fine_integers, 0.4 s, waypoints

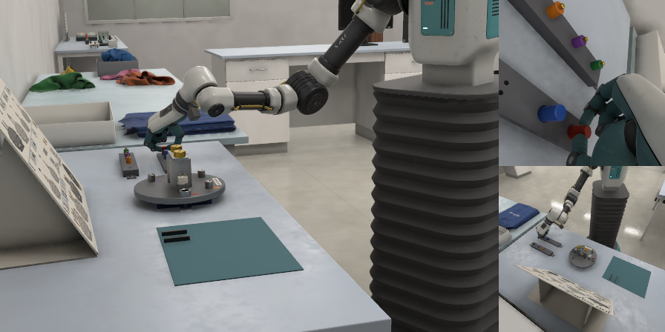R 463 -576 18, -25 -30 -92, 77 -64 0, 3, tips 18 34 106, 19 59 108, 7 43 67, -9 40 59, -21 39 54. Base. Camera 1465 806 407, -67 -70 -25, -72 69 -2
46286,-57594,1778,26466,12413,-5407,262,1791,3358,10587,1859,5901,10787,650,4339,6688,-940,3993,5932,-2094,3934,5375,0,0,0

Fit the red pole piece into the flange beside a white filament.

46229,-57637,2765,26469,12414,-5405,0,1790,3662,10461,1935,5505,10563,650,4388,6485,-1043,4095,5776,-2064,4025,5283,8,0,0
